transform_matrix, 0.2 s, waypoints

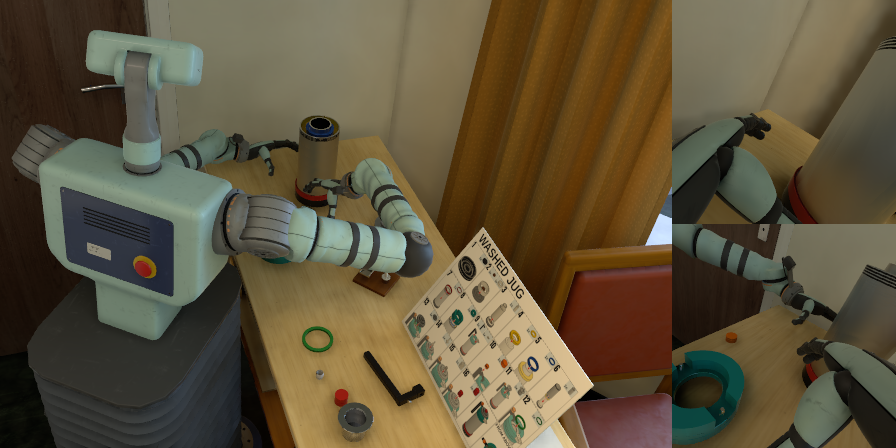R 460 -201 100, -31 29 -90, 68 73 0, 81, tips 13 -31 89, 18 110 90, 4 111 91. L 638 -47 75, -12 -94 -32, -99 12 1, 81, tips 13 32 89, 18 -110 89, 3 -111 91. Base. Camera -845 -642 1290, 72 21 -67, 35 -93 7
right matrix: -0.665 0.678 -0.314 0.460 0.612 0.735 0.293 -0.201 0.429 0.003 -0.903 0.100; gripper: 0.081; thumb: 0.013 -0.031 0.089; index: 0.018 0.110 0.090; middle: 0.004 0.111 0.091
left matrix: -0.033 -0.992 -0.119 0.638 -0.315 0.124 -0.941 -0.047 0.949 0.007 -0.316 0.075; gripper: 0.081; thumb: 0.013 0.032 0.089; index: 0.018 -0.110 0.089; middle: 0.003 -0.111 0.091
base: 0.000 0.000 0.000

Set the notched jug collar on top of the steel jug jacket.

right matrix: -0.763 0.583 -0.277 0.441 0.550 0.812 0.195 -0.186 0.339 -0.004 -0.941 0.093; thumb: 0.013 -0.031 0.090; middle: 0.004 0.110 0.091
left matrix: -0.032 -0.992 -0.119 0.638 -0.315 0.123 -0.941 -0.047 0.949 0.007 -0.317 0.075; index: 0.018 -0.110 0.090; middle: 0.004 -0.110 0.092
